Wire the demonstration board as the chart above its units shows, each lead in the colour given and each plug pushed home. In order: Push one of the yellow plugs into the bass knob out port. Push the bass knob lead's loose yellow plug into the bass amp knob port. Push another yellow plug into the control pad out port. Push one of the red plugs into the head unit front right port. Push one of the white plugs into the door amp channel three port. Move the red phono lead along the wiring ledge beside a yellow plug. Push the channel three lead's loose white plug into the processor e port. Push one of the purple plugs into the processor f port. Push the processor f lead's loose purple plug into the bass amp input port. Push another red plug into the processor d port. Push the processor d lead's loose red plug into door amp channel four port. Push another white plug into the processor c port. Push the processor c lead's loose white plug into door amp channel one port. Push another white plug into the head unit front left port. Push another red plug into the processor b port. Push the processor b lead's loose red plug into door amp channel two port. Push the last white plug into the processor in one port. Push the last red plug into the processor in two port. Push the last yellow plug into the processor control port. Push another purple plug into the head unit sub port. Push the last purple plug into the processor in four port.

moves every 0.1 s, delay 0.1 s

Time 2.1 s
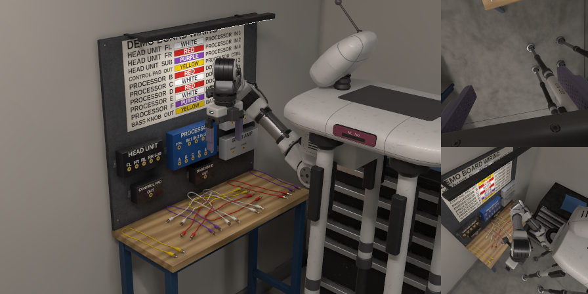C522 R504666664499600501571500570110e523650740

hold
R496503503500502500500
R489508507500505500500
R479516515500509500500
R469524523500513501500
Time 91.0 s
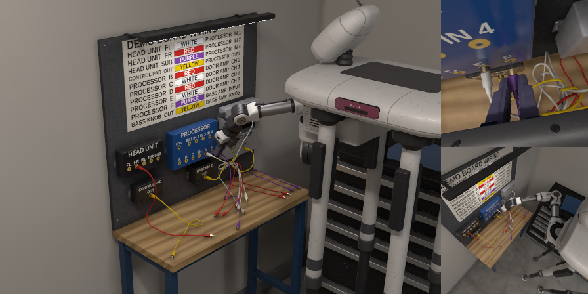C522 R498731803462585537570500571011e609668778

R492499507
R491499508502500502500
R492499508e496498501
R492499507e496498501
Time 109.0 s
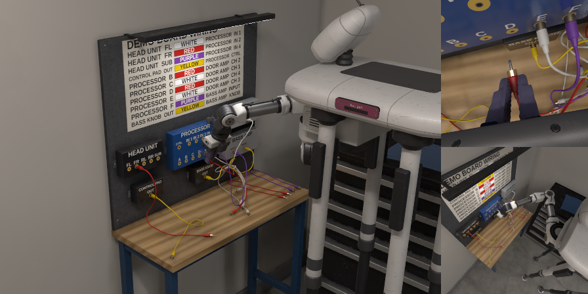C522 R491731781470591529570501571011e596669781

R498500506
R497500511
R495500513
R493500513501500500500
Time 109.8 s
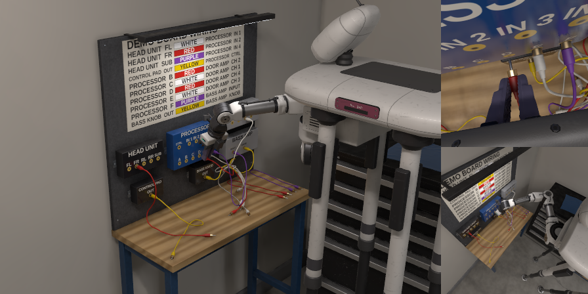C522 R487731789470591529570500571011e594670782

R493500507
R492499508
R492499508501500501500e494497500
R491499509502500502500
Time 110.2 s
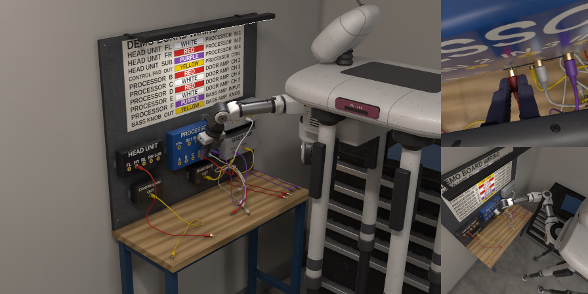C522 R485731791471591529570500571011e591671782

R492499508
hold
hold
R496499504
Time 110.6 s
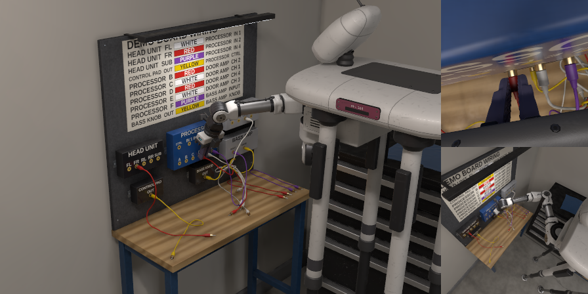C522 R484731791471591529570499571011e590671782

R500499500502500503515
hold
R500499500
R500499500
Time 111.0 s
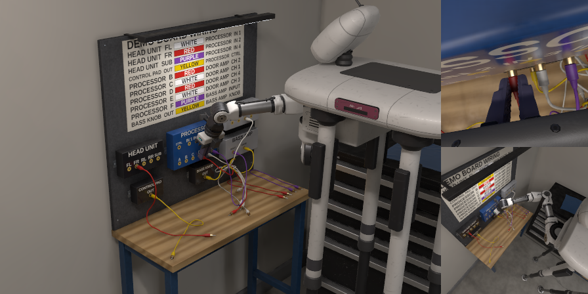C522 R484731791470591530570500572011e591671782

hold
hold
R501499499
R503492497
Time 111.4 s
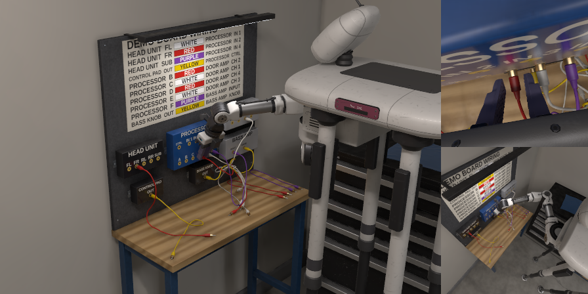C522 R484731791469590530570500571026e592671782

R506483494
R515473487500495500500e518486496
R524470479500488500500e531485493
R536478469500477500500e547492488
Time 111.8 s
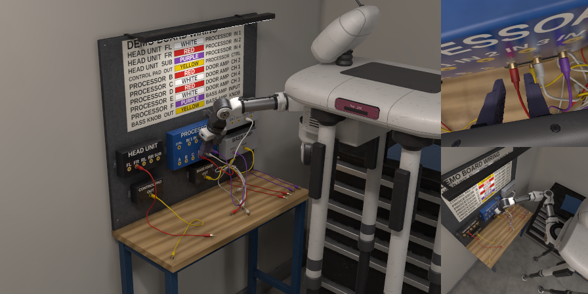C522 R487724789468590530568500573026e595668781

R543493462500468500500e557509485
R544512461500460499500e559523483
R539529462500456499500e551533483
R530546469499455499500e537541486
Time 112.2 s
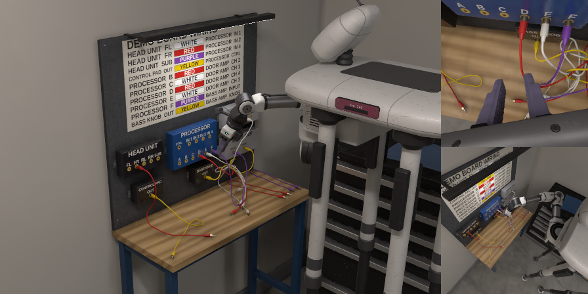C522 R503720774459590515532499595026e617670776

R522555477499456500500e522545489
R515561487499457500500e509543494
R509562493500459500500e496538499
R505559498500462499500e487532504
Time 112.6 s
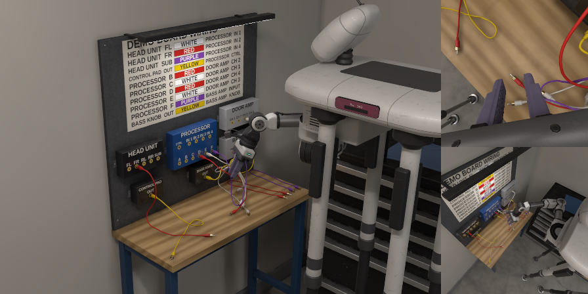C522 R514742764459590487469500595026e628687771

R502550501501467499500e483525506
R501537503501475500500e483515506
R500524503501484500500
R500511502500492500500
